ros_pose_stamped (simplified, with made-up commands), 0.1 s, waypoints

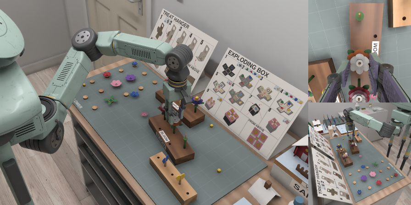R 662 -139 130, 0 0 -100, -98 18 0, 33. Base. Camera 78 -826 955, 44 62 -65, 82 -57 1
pose: {position: {x: 0.6623, y: -0.1392, z: 0.1302}, orientation: {x: 0.639, y: -0.769, z: 0.001, w: 0.002}}
gripper: {position: 0.0326}
base: {forward: 0.0000, left: 0.0000, turn_left: 0.000}

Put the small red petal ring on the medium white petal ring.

pose: {position: {x: 0.6624, y: -0.1392, z: 0.1257}, orientation: {x: 0.639, y: -0.769, z: 0.001, w: 0.002}}
gripper: {position: 0.0466}
base: {forward: -0.0001, left: -0.0001, turn_left: 0.000}
